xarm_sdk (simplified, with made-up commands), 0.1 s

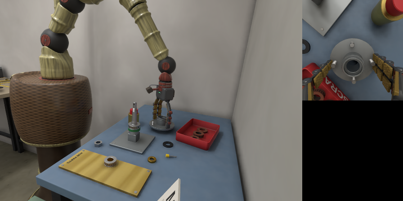R 609 -150 41, -1 0 -100, -38 92 0, 107. Base. Camera 522 -939 378, 3 96 -28, 100 -2 6
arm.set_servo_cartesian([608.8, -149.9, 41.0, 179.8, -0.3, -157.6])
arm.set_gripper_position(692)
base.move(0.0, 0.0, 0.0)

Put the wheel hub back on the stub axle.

arm.set_servo_cartesian([608.9, -150.0, 48.1, 179.8, -0.3, -157.5])
arm.set_gripper_position(632)
base.move(0.1, 0.1, 0.0)
